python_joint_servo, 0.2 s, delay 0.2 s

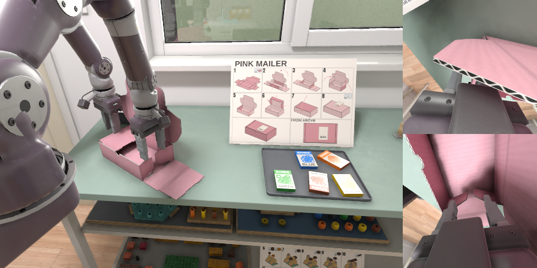R joints -18 54 14 92 1 21 -62, 449 -58 73, -1 0 -100, 98 -17 -1, 59. L joints -7 63 -1 96 -9 22 4, 496 152 79, 2 5 -100, -19 -98 -6, 31. Torso joints 736. Base. Camera -47 -510 524, 74 42 -52, 47 -88 -4
right.servo_j([-0.320, 0.947, 0.249, 1.598, 0.013, 0.362, -1.090])
right.gripper.move(0.059)
left.servo_j([-0.114, 1.097, -0.024, 1.667, -0.152, 0.390, 0.064])
left.gripper.move(0.031)
torso.move(0.736)
base.move(0.000, 0.000, 0.000)

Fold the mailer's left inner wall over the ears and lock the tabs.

right.servo_j([-0.316, 0.971, 0.254, 1.587, 0.016, 0.357, -1.097])
right.gripper.move(0.061)
left.servo_j([-0.099, 1.115, -0.021, 1.661, -0.063, 0.375, -0.032])
left.gripper.move(0.028)
torso.move(0.735)
